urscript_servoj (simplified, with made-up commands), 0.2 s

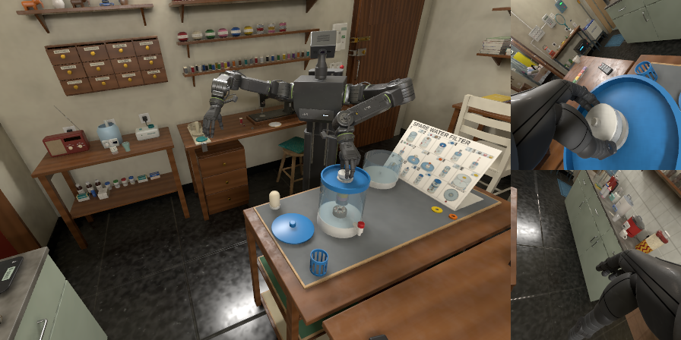R joints 125 57 -118 84 -88 60 -153, 611 -355 1133, 1 0 -100, 100 0 1, 81, tips 13 -10 103, 18 89 104, 3 90 105, -11 90 102, -24 88 86. L joints 112 38 -119 94 61 -70 90, 630 221 1031, 9 6 -99, -89 -44 -11, 52, tips 13 -8 104, 20 -72 105, 5 -73 105, -9 -36 47, -19 -35 43. Torso joints 722. Base. Camera 1527 265 1570, -77 -37 -52, -39 92 -7
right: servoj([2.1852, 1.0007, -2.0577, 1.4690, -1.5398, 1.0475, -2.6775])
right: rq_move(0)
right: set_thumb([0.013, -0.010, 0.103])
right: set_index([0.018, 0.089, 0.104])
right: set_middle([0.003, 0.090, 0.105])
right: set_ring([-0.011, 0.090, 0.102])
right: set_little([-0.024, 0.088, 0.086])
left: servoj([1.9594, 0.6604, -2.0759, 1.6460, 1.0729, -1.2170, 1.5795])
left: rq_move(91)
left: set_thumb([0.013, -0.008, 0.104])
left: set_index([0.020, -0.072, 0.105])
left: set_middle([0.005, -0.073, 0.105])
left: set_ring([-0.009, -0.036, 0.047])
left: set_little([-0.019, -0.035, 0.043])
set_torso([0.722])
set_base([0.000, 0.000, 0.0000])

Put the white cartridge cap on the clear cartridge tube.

right: servoj([2.1846, 0.9999, -2.0577, 1.4678, -1.5394, 1.0472, -2.6779])
left: servoj([1.9438, 0.6507, -2.0563, 1.5839, 1.1624, -1.2086, 1.4995])
left: rq_move(137)
left: set_thumb([0.014, -0.028, 0.102])
left: set_index([0.019, -0.062, 0.105])
left: set_middle([0.005, -0.063, 0.104])
left: set_little([-0.018, -0.035, 0.043])
set_base([0.000, 0.000, 0.0001])
